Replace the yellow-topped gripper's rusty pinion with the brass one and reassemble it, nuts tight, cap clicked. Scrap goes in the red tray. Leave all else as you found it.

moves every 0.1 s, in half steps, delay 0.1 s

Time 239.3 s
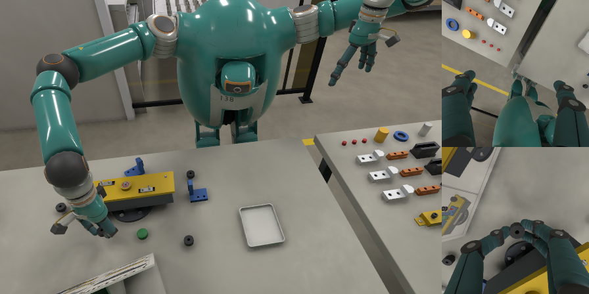C544 R429659340500600500412500548016t500484645i512517646m488517646e401590408 L593599428500600500419500441126t500575645i512426647m488426647e646560477

R478464530498410500500t500519491i500482493m500484494
R474466534498400502500t500522489i500480492m500482493e470470534
R473464536498396502500t500525487i500478490m500480491
R473464536500394502500t500526486i500477490m500479491
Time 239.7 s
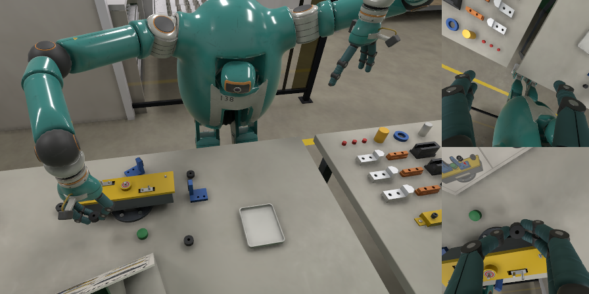C544 R424651346499600499401499488015t500484645i512516646m488517646e395584414 L593599428500600500419500441126t500575645i512426647m488426647e647560477

R473464536500392502500
R474466534498394500500
R474468532498400500500
R476474530498406500500
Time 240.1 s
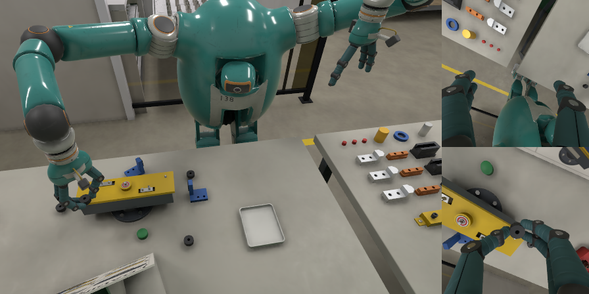C544 R419644354499600497439497421015t500485644i512516646m488517646e389579424 L593599428500600500419500441126t500575645i512426647m488426647e647560477

R480492526500422500500
R485512517500442500500
R491532511500466500500
R496538504500484500500t500523489i500479491m500481492
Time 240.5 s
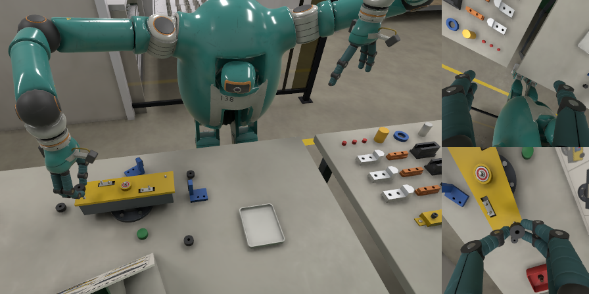C544 R414642359500600496492496400015t500485644i512516646m488517646e386576430 L593599428500600500419500441126t500575645i512426647m488426647e647560477

R498526502500494500500t500517492i500483493m500486494
hold
hold
R500500500
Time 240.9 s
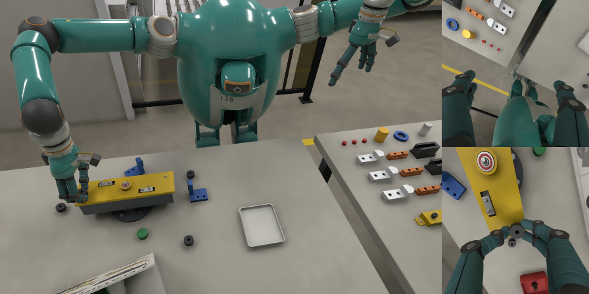C544 R414647360501600496500496400015t500484644i512516646m488517646e386577431 L593599428500600500419500441126t500575645i512426647m488426647e647560477

hold
R500502498504500500500
R500502498506500500500
R502502498
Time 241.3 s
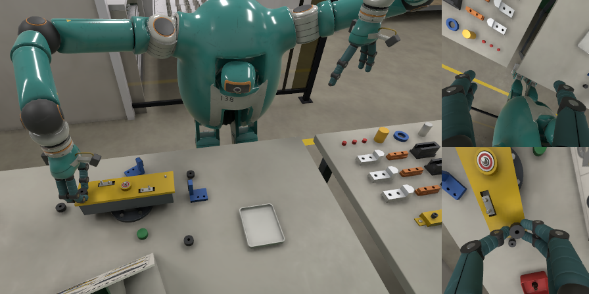C544 R414647360501600497500497400015t500484644i512516646m488517646e386578430 L593599428500600500419500441126t500575645i512426647m488426647e647560477

R502504500t500516493i500485494m500487495
R500508500t500513495i500487495m500489496
R498510500500504500500t500511496i500489496m500491497
R500508498502526500500t500510496i500490496m500492497
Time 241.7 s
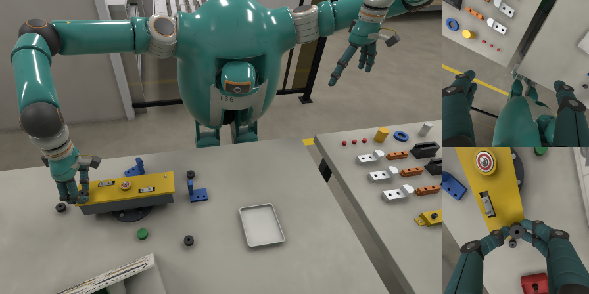C544 R414648360501600498500498400016t500484645i512516646m488517646e386579429 L593599428500600500419500441126t500575645i512426647m488426647e647560477

R500508498504554502500e505496492
R500506498504584502500t500511496
R500506500502604500500t500513495i500489496m500491497
R500506500502610500500t500515494i500488495m500490497
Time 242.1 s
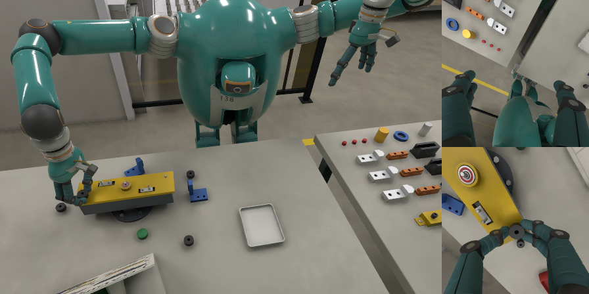C544 R414648359500600499464500407016t500483645i512516646m488517645e387578428 L593599428500600500419500441126t500575645i512426647m488426647e647561477

R500506500502612500500
R500506500502614500500
R502504498500614500500i500489497
R500504498502612500500i500488496m500489496
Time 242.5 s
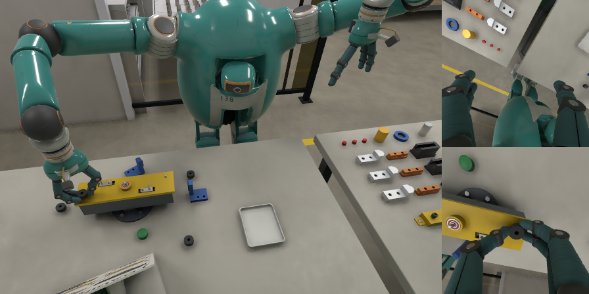C544 R414649359500600500407500463016t500483645i512515645m488517646e387578428 L593599428500600500419500441126t500575645i512426647m488426647e647561477

R500504498502612500500
R500504498502614500500
R500504498500614500500
R500504498500612500500e502496498
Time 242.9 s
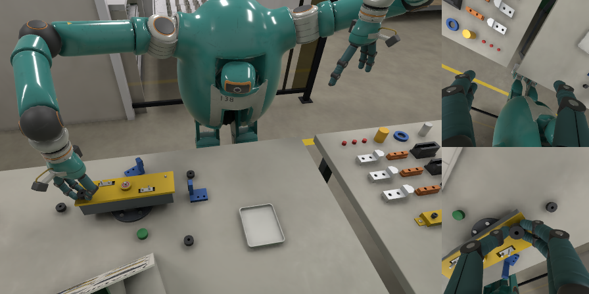C544 R414649359500600500410500544016t500483645i512515646m488517646e387579427 L593599428500600500419500441126t500575645i512426647m488426647e647561477

R500504498502612500500
R500504500502614500500
R500504500500614500500
R500504500500612500500
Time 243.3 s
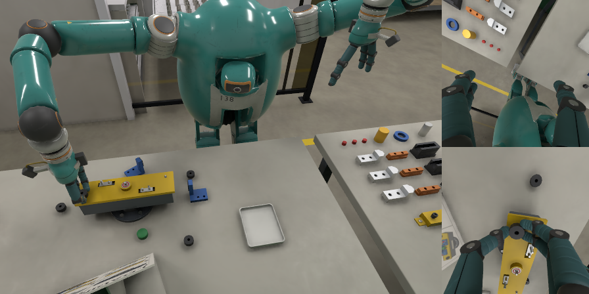C544 R414649359500600500472500596016t500483645i512515646m488517646e387578427 L593599428500600500419500441126t500575645i512426647m488426647e647560477

R500504500502612500500
R500504500502612500500e502496498
R502504500502612500500
R502504502500614500500
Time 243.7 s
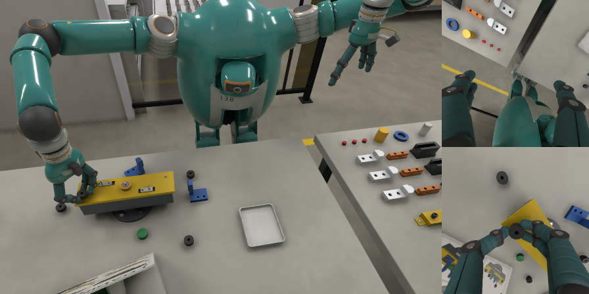C544 R413649359500600500551500586016t500483645i512515646m488517646e387578427 L593599428500600500419500441126t500575645i512426647m488426647e647560477

R502504502500614500500
R502504500502612500500
R502504500502610500500
R502504500500606500500
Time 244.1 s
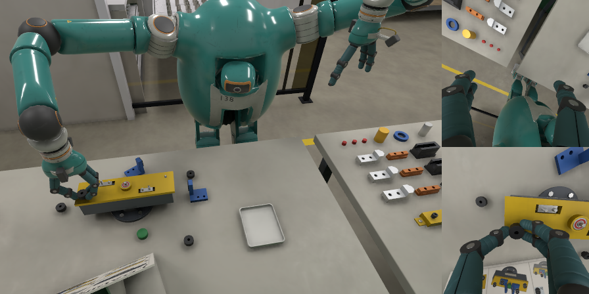C544 R413649359500600500598500520016t500483645i512515646m488517645e387577428 L593599428500600500419500441126t500575645i512426647m488426647e646560477

R502504500500594500500t500512495i500492497m500493498e500494502
R502504500500566500500t500504498i500497499m500497499
R502504500500540500500t500499500i500501500m500501500
Rt500498500i500502500m500502500
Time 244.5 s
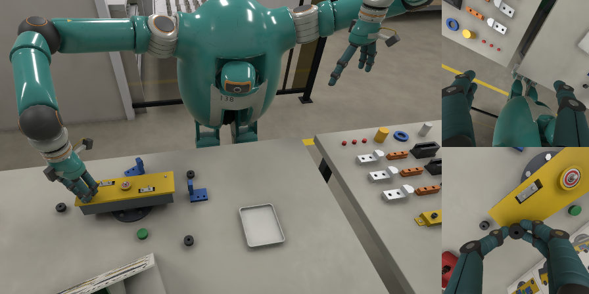C544 R413649359500600500590500456017t500482645i512515646m488517646e387576428 L593599428500600500419500441126t500575645i512426647m488426647e647560477

R502504498500500500500t500498500i500504500m500504500
R500502498500478500500t500497500i500505500m500505500
R500500500500452500500t500495500i500506501
R500500500500424500500t500495500i500505501m500504501
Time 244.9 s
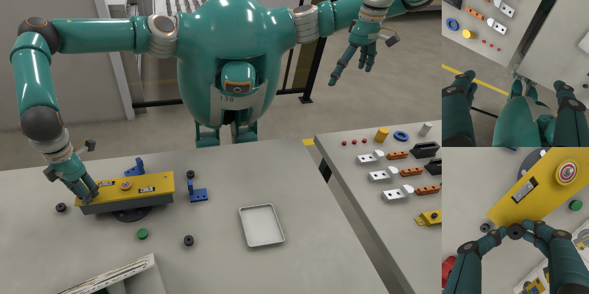C544 R414649359500600500589500455024t500479645i512519646m488520646e387577428 L593599428500600500419500441126t500575645i512426647m488426647e647560477

R500500498500400500500t500497500
R500498498500390500500
R500498498500388500500i500501500
R500500498498390500500i500501500
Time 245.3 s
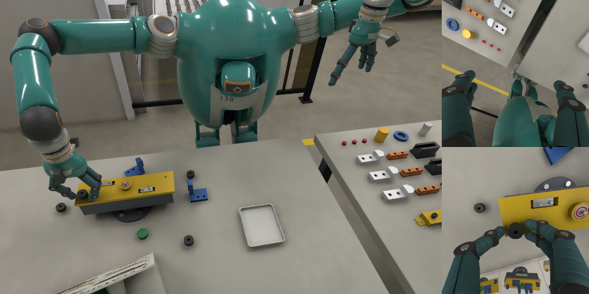C544 R413649359500600500598500521032t500475645i512523646m488524646e387577428 L593599428500600500419500441126t500575645i512426647m488426647e647560477

R500500498498390500500e502496498
R500498500500388500500
R502498500500388500500
R502502500500388500500
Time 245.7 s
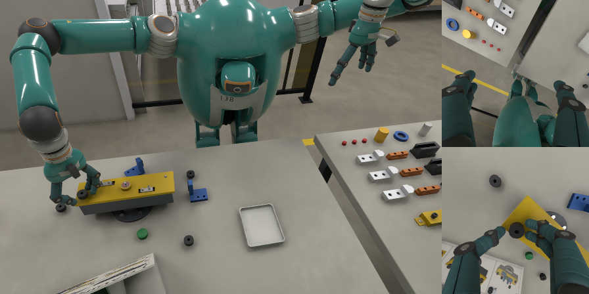C544 R413649359500600500550500586032t500475645i512524646m488524646e387577427 L593599428500600500419500441126t500575645i512426647m488426647e646560477

R502500498500388498500
R502498500500390498500
R502498500498390500500
R500500500498388500500
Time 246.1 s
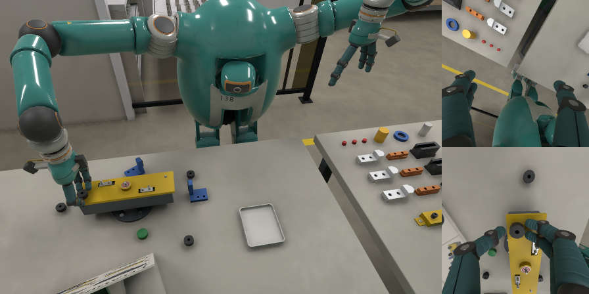C544 R414649358501600500470500596033t500475645i512524646m488524646e387578427 L593599428500600500419500441126t500575645i512426647m488426647e647560477

R500500502500388500500e500494502
R502498502500388500500
R502498500498388500500
R500500502500390498500
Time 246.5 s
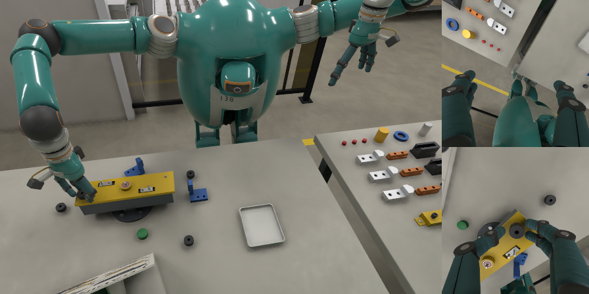C544 R414648359500600500409500542033t500475645i512524646m488524646e387578427 L593599428500600500419500441126t500575645i512426647m488426647e646560477

R500500502500390498500
R500500502500388500500
R500498502498388500500
R500498502498388500500
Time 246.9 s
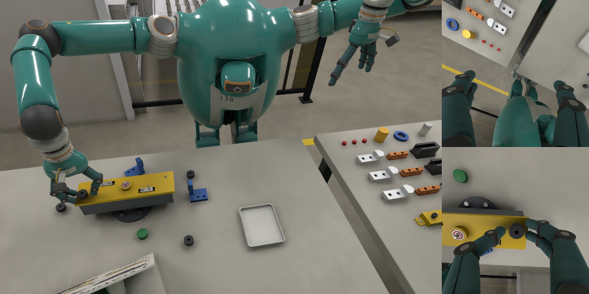C544 R414648359500600500408500462033t500475645i512524646m488524646e387578428 L593599428500600500419500441126t500575645i512426647m488426647e647560477

R498500502500390500500
R498500500500396500500e502496498
R500500500500406500500t500503500i500496500m500496500
R500498500500430500500t500504500i500495500m500495500
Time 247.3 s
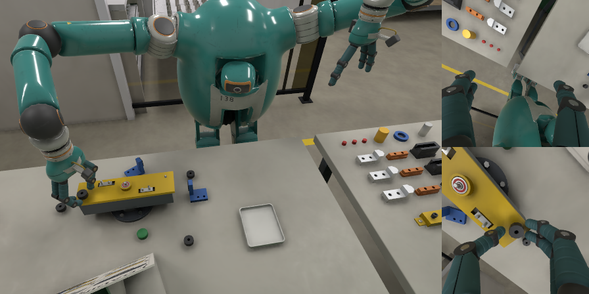C544 R414648359500600500464500407033t500475645i512524646m488524646e387578428 L593599428500600500419500441126t500575645i512426647m488426647e647560477

R500500502500456500500t500504500
R500500500500480500500t500504500i500495500m500495500
R500500500500494500500t500504500i500496500
Rt500502500i500498500m500498500
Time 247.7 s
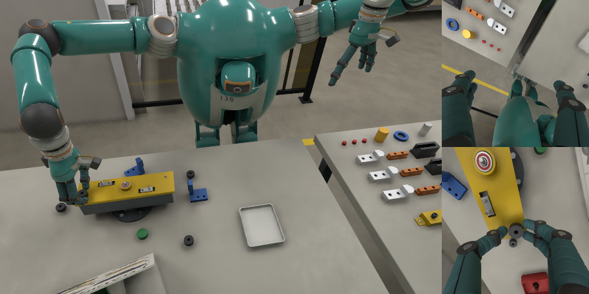C544 R414648359500600500500500400023t500479645i512519646m488519646e387578428 L593599428500600500419500441126t500575645i512426647m488426647e647560477

Rt500511496i500492497m500491497
R500500500500504500500t500512495
R500500500500528500500t500509497i500494498m500492497
R500500500500556500500t500512496i500492498m500489496
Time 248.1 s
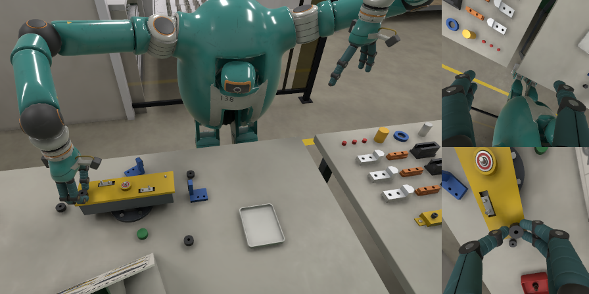C544 R414648359500600500499500400017t500482645i512515646m488517646e387578428 L593599428500600500419500441126t500575645i512426647m488426647e647560477

R500500498500582500500t500513495i500491497m500487496
R500500498500602500500t500514495i500490497
R502500498502610500500t500513495i500492497m500488496
R502500498502612500500
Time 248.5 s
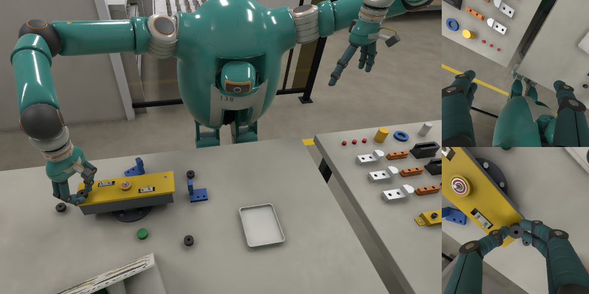C544 R414648359500600500446500416016t500482645i512515646m488517646e387578428 L593599428500600500419500441126t500575645i512426647m488426647e647560477

R502500500500612500500
R502500500500610500500e502490500
R500500500500612500500
R500500500502612500500
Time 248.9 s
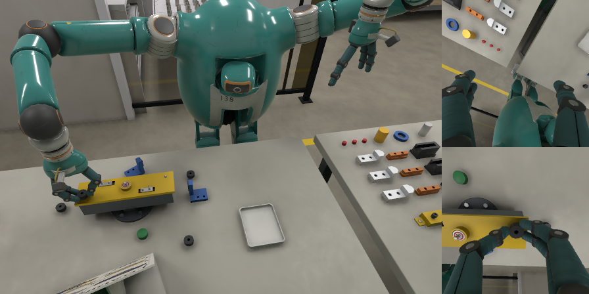C544 R414648359500600500401500483016t500482645i512515646m488517646e387578428 L593599428500600500419500441126t500575645i512426647m488426647e646560477

R502500500502612500500
R502500500500612500500
R502500500500612500500t500511496m500489496
R502500500500610500500
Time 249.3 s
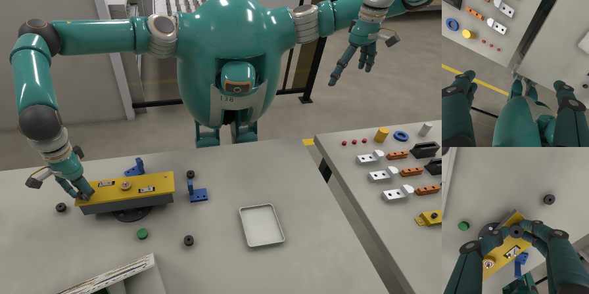C544 R414648359500600500421500562016t500483645i512515646m488517646e387578427 L593599428500600500419500441126t500575645i512426647m488426647e646560477

R502500500502610500500i500492497
R502500500500612500500
R502500500500612500500
R502500500500612500500
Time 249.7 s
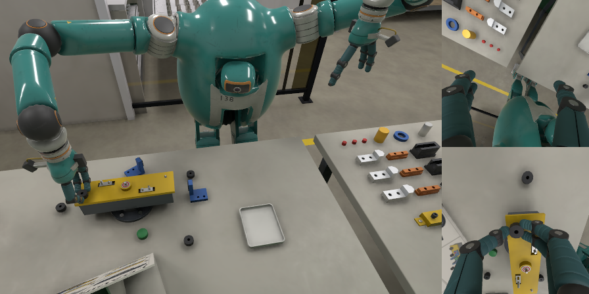C544 R413648359500600500492500600016t500482645i512515646m488517646e387578428 L593599428500600500419500441126t500575645i512426647m488426647e646560477

R502500500500612500500e502490500
R502500500500610500500
R502500498500610500500
R502500498500612500500
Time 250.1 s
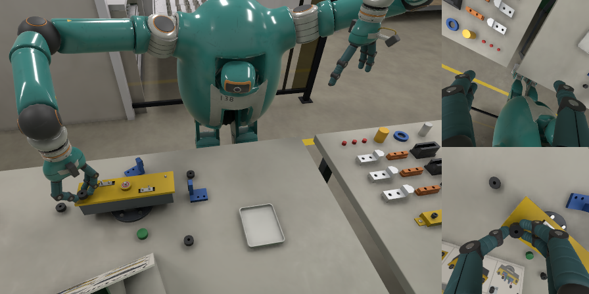C544 R413648359500600500568500573016t500482645i512515646m488517646e387576428 L593599428500600500419500441126t500575645i512426647m488426647e646560477

R502500500500612500500
R502500498500610500500
R502500498500604500500i500493498m500490496
R502500498500594500500t500508497i500495498m500492497
